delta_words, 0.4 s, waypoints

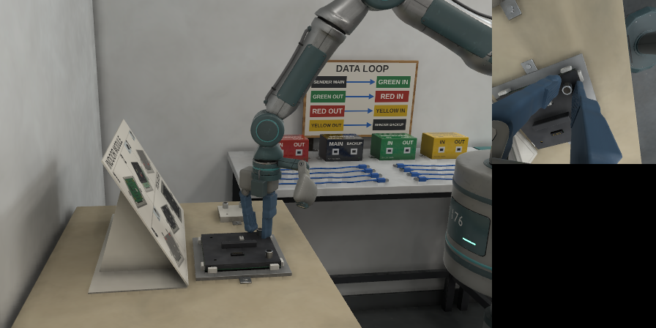R 50 460 1075, 0 100 -1, 87 0 -49, 24. Base. Camera 498, 0 27 96, 100 -2 0

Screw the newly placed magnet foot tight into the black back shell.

R away 10 ccw 55 B500500500
